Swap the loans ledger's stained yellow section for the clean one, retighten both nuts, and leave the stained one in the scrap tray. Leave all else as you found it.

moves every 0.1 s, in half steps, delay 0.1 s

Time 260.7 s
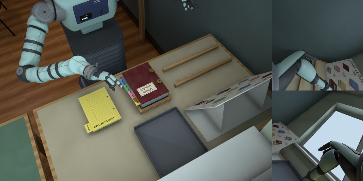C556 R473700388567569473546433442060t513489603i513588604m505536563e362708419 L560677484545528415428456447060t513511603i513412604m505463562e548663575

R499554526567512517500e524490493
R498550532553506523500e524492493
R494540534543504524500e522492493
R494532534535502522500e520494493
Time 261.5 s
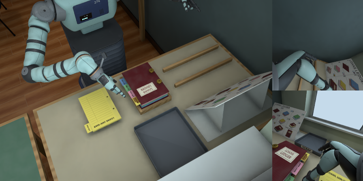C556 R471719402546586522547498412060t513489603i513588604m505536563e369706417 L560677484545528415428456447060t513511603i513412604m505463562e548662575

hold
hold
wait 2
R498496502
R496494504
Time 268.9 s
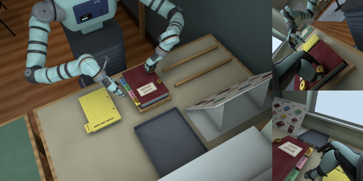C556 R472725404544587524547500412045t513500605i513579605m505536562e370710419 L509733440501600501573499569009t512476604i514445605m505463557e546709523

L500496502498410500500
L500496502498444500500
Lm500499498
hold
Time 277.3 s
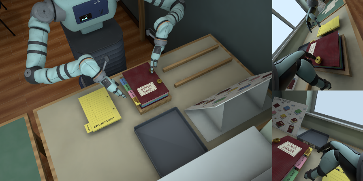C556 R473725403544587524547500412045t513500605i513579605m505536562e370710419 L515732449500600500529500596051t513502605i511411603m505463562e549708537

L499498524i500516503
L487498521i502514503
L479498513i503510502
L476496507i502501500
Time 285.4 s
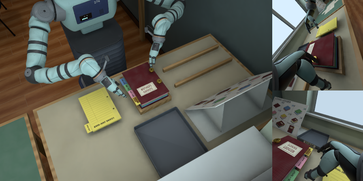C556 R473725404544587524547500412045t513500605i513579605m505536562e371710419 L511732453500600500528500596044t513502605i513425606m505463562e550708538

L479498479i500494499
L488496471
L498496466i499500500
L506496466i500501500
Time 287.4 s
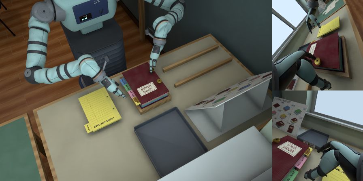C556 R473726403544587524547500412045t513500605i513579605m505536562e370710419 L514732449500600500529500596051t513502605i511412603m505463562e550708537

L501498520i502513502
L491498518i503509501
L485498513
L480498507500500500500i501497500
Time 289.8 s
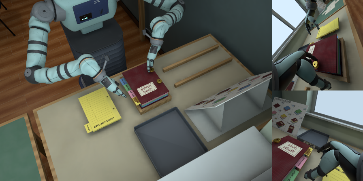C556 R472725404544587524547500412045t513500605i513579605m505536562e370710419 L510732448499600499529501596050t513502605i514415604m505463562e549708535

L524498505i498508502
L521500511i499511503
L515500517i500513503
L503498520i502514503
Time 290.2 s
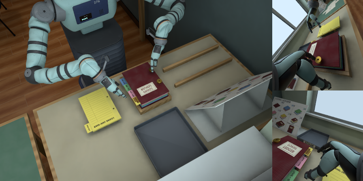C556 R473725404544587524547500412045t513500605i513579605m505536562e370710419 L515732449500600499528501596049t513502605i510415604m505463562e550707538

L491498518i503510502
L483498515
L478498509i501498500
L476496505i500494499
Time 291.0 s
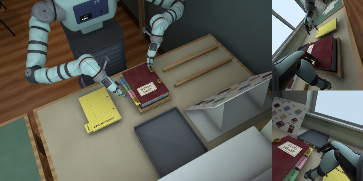C556 R473725404544587524547500412045t513500605i513579605m505536562e371710419 L508732452500600500528500596047t513502605i513421606m505463562e549708535

L511496481e493508482
L518496491i499500500
L522498501
L524498505i498504500
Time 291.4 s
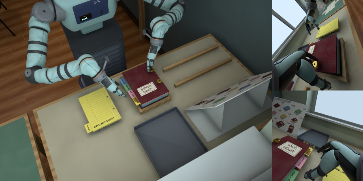C556 R472725404544587524547500412045t513500605i513579605m505536562e370710419 L510732448499600500529500596050t513502605i514415605m505463562e549709534

L524498507i498508501
L521500513i498511502
L513500519i500513503
L503498520i502513503
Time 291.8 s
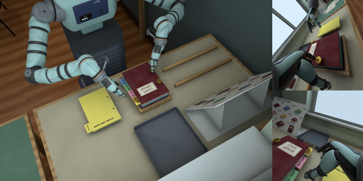C556 R473725403544587524547500412045t513500605i513579605m505536562e370710419 L515732449500600499528501596049t513502605i510415604m505463562e550707538

L493498518i503510502
L485498515i502504500
L478496509i501499500
L474496505i500494499
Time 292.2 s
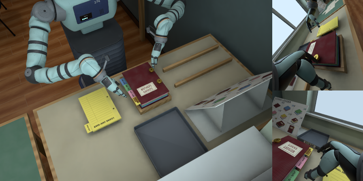C556 R473725404544587524547500412045t513500605i513579605m505536562e370710419 L514732453500600499528501596043t513502605i513427606m505463562e550707540

L474498503i500494499
L476498493i500493499
L479496481i500494499
L488496471i500497500
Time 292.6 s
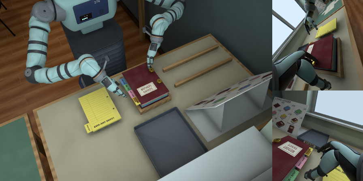C556 R473725404544587524547500412045t513500605i513579605m505536562e371710419 L508732452500600500528500596047t513502605i513421605m505463562e549708535

L498498466i499500500
L504498466i500501500
L508496470
L507496482
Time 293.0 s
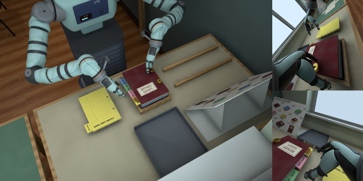C556 R473725404544587524547500412045t513500605i513579605m505536562e371710419 L509732444500600500529500596047t513502605i513420605m505463562e548709529

hold
hold
hold
L491496520e499506510
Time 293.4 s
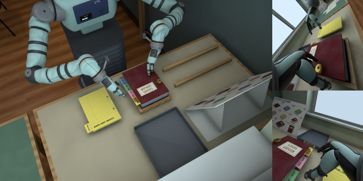C556 R473725404544587524547500412045t513500605i513579605m505536562e370710419 L509732442500600500529500596047t513502605i513420605m505463562e548709528

L488496535e503504522
L498496530e505500522
L511496519
L517498511
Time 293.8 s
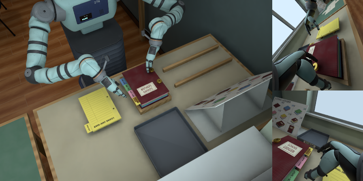C556 R473725404544587524547500412045t513500605i513579605m505536562e370710419 L509732448500600499528501596047t513502605i513420605m505463562e549709533

L520498507
L524498505i498505501
L526498505i497509502
L523498511i497513503
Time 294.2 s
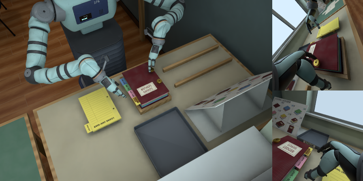C556 R472725403544587524547500412045t513500605i513579605m505536562e370710419 L513732448500600499529501596052t513502605i514410603m505463562e550708536

L515500519i499516504
L501498522i502514503
L491496518i503508501
L485498511i502501500
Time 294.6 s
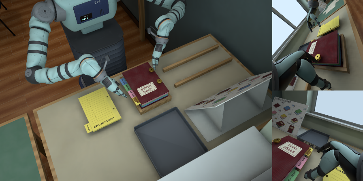C556 R473725404544587523547500412045t513500605i513579605m505536562e371710419 L515732452500600499528501596044t513502605i511426606m505463562e550707540

L480498507i501495499
L474498505i500493499
L472496503
L476496493i500494499
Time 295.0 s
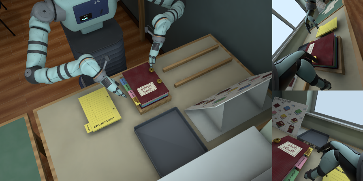C556 R473725404544587524547500412045t513500605i513579605m505536562e371710419 L511732453500600500528500596045t513502605i513424606m505463562e550707539

L481498481
L495496476i500499500
L511496481
L520496491
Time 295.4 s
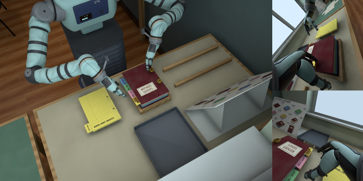C556 R473725404544587524547500412045t513500605i513579605m505536562e371710419 L509732449500600500529500596048t513502605i513419605m505463562e549708534

L522498501i499502500e498504506
L524498507i498505501e499504510
L524498507i498509502
L521500513i498512503
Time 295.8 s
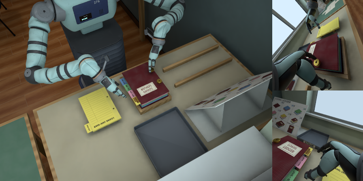C556 R472725403544587524547500412045t513500605i513579605m505536562e370710419 L513732448500600500529501596052t513502605i513411603m505463562e549708536

L513498519i500514503
L501498522i503513502
L491498520i503508501
L485498513
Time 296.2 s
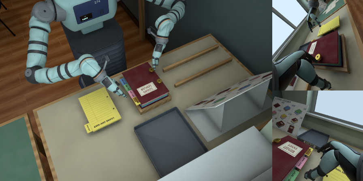C556 R473725404544587523547500412045t513500605i513579605m505536562e370710419 L515732452500600499528501596044t513502605i512426606m505463562e550707540

L480496507i501496500
L474496505i500494499
L472496503i500494499
L476498493i500494499
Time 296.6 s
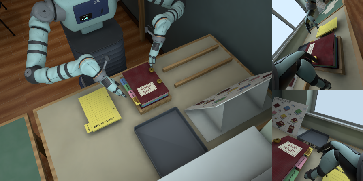C556 R473725404544587524547500412045t513500605i513579605m505536562e371710419 L511732453500600500528500596045t513502605i513425606m505463562e550707539

L479498481i500495500
L488496471i500498500
L498498466i500501500
L506498466i500501500
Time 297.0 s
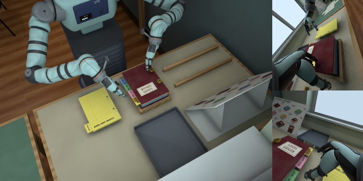C556 R473725404544587524547500412045t513500605i513579605m505536562e371710419 L508732448500600500528500596048t513502605i513419605m505463562e549709532

L510496469
L505496484
L500496496
hold
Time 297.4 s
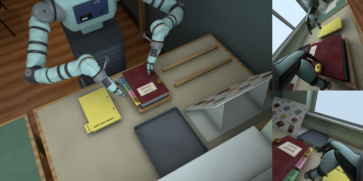C556 R473725404544587524547500412045t513500605i513579605m505536562e370710419 L509732443500600500529500596047t513502605i513420605m505463562e548709528

hold
L500498492500520500500t500495500i500505500e493506486
L499498484500538500500e491506476
L499498490500544500500i500505500e493502478
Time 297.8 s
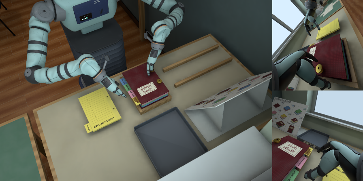C556 R473725404544587524547500412045t513500605i513579605m505536562e370710419 L509732441500600500542500591042t513498605i513424605m505463562e547709526

L500496498500542498500t500496500i500505500
L498494502498526500500i500505500
L498496502500508500500t500496500i500505500
Li500505500
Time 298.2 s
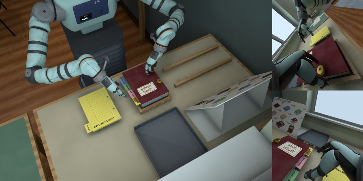C556 R473725404544587524547500412045t513500605i513579605m505536562e370710419 L510732440500600500560500580035t513494605i513429605m505463562e547709524

Lt500497500i500505500
Lt500497500i500505500
Lt500496500i500505500
Lt500496500i500505500
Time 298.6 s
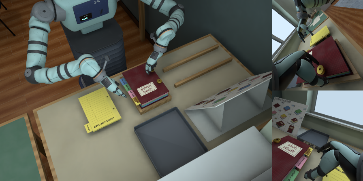C556 R473725404544587524547500412045t513500605i513579605m505536562e370710419 L510732440500600500560500580028t513491605i513435605m505463562e547709524

Lt500496500i500505500
Lt500496500i500505500
Lt500495500i500505500
Li500505500
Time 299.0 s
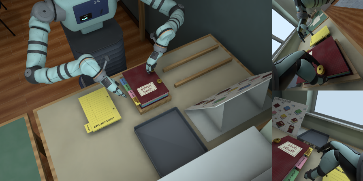C556 R473725404544587524547500412045t513500605i513579605m505536562e370710419 L510732440500600500560500580021t513486605i513441605m505463562e547709524

Lt500495500i500505500
Lt499495500i500506500
Lt500495500i500500499
Lt500495500
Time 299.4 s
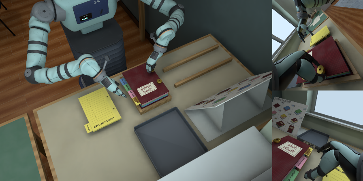C556 R473725404544587524547500412045t513500605i513579605m505536562e370710419 L509732440500600500560500580014t513481605i513444606m505463562e547709524

Lt500495500
Lt500498500i500503500
Lt500494498i501509498m500500499
Lt501490497i502514497m500500497
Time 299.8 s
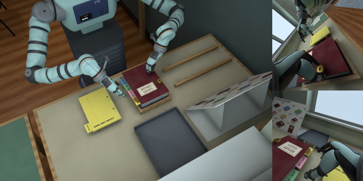C556 R473725404544587524547500412045t513500605i513579605m505536562e370710419 L510732440500600500560500580012t513478605i513444605m505463562e547709524

Lt501487496i502514496
Li502514496m500500497
L498496502500494500500m500500497
L498496502500466500500
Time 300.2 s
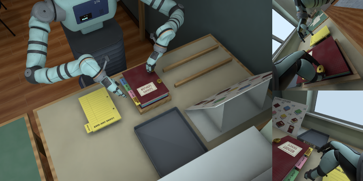C556 R473725404544587524547500412045t513500605i513579605m505536562e370710419 L510732440500600500558500581010t513477604i513445605m506463558e547709524

L498496502500434500500m500500497
L498494502500422500500e500502502
L498492502498420498500
L498494502498418498500m500500498
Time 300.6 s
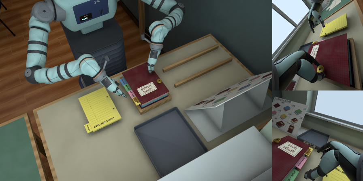C556 R473725404544587524547500412045t513500605i513579605m505536562e370710419 L510732440500600500506500600010t513477604i513445605m506463555e547708525

L498494502500424500500
L498492502500454500500
L498488502m500499499
L498482502500498500500
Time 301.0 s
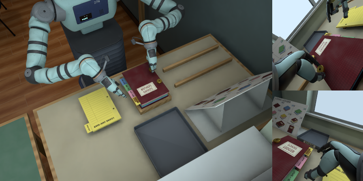C556 R473725404544587524547500412045t513500605i513579605m505536562e370710419 L510731440500600500470500595011t513477604i513445605m506463554e546707520

L498478502e498496492
hold
hold
L500496500
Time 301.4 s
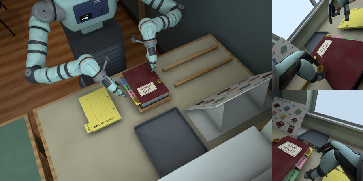C556 R473725404544587524547500412045t513500605i513579605m505536562e370710419 L509728440500600500470500595011t513477604i513445605m506462553e546706519

hold
hold
hold
L510494505500504500500
L525490511500508500500
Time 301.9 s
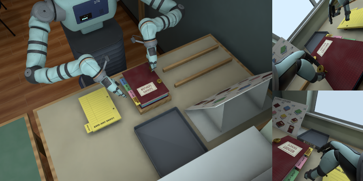C556 R473725404544587524547500412045t513500605i513579605m505536562e370710419 L510728440500600500471500596011t513477604i513445605m506462553e547706520

L549488518500518500500
L571490522500528500500
L583496526500534500500
L585506526500538500500e509502564
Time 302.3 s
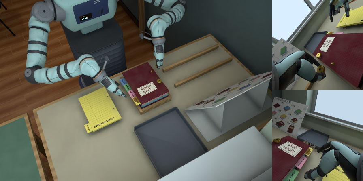C556 R473725404544587524547500412045t513500605i513579605m505536562e370710419 L523727444500600500487500599011t513477604i513445605m506462553e551703534

L579524524500536500500
L573542522500532498500
L569554521500528498500
L563562519500526498500
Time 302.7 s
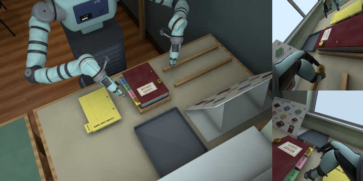C556 R473725404544587524547500412045t513500605i513579605m505536562e370710419 L541734449500600500513500599011t513478604i513445605m506462553e551706544

L551564515500522498500
L537560514500518498500
L520548509500510498500
L506534504
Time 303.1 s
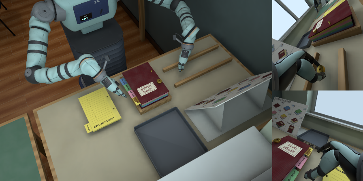C556 R473725404544587524547500412045t513500605i513579605m505536562e370710419 L551748452500600500528500596011t513478604i513445605m506462553e548712546

L500518500
L498506500
hold
hold
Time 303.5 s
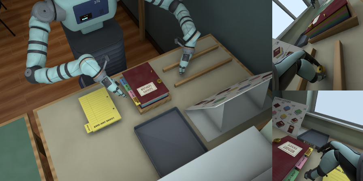C556 R473725404544587524547500412045t513500605i513579605m505536562e370710419 L552753452500600500529500596011t513478604i513445605m506462553e547713545

L498496502500502500500
hold
Lt501494498i501507498
Lt499500500i500501500
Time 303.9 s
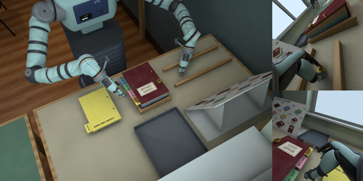C556 R473725404544587524547500412045t513500605i513579605m505536562e370710419 L552753452500600500529500596011t513478604i513445605m506462553e547713545

Lt500501500i500499500
Lt500501500i500498500
Lt500501500i500498500
Lt500502500i500497500
Lt500508500i500491500m500501503
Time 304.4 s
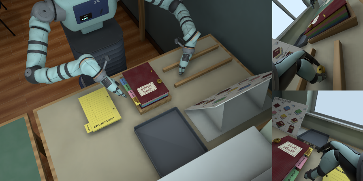C556 R473725404544587524547500412045t513500605i513579605m505536562e370710419 L552753452500600500529500596015t513480604i513442605m506462553e547713545

Lt500510500i500490500m500501506
Lt500508500i500492500m500501506
Lm500500505
Lm500500504
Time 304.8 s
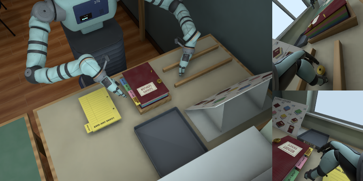C556 R473725404544587524547500412045t513500605i513579605m505536562e370710419 L552753452500600500529500596029t512489604i513432605m506464559e547713545

hold
hold
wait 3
L498490502
L498480502
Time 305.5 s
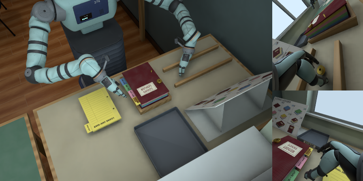C556 R473725404544587524547500412045t513500605i513579605m505536562e370710419 L552753452500600500529500596030t513490604i513432605m506464562e547713546

L496464498500506500500e503492490
L492446494500518500500
L486436491500534500500
L481434487500550500500
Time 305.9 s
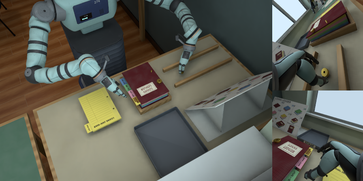C556 R473725404544587523547500412045t513500605i513579605m505536562e370710419 L551744452500600500539500592030t513490604i513432605m506464562e549709542

L477434481500562500500
L471438475500568500500
L460448468500568502500
L448464457500568502500
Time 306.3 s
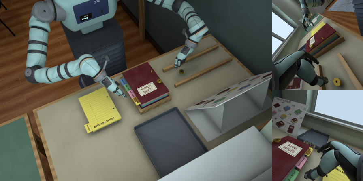C556 R473725404544587523547500412045t513500605i513579605m505536562e370710419 L545731447500600500577500564030t513490604i513432605m506464562e550701526

L435478447500570500500
L425488440500568498500
L423494436500566498500
L425496438500564500500
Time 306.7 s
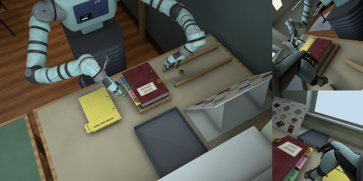C556 R473725404544587523547500412045t513500605i513579605m505536562e370710419 L531727434499600500599501515030t513490604i513432605m506464562e541696502

L437496451500552500500
L456496470500536498500
L475496485500520498500
L490496497
